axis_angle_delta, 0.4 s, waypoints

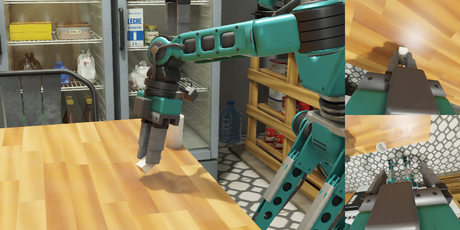R 423 -106 1023, 0 0 -100, 0 -100 0, 94. L 562 182 799, 21 7 -98, 32 -95 0, 23. Camera 760 1100 1129, -25 -93 -25, -97 26 0

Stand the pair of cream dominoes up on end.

right position: 0.0 0.0 0.0
left position: -2.4 -4.7 0.3; rotation: -0.38 0.80 0.47 31.6; gripper: 1.5
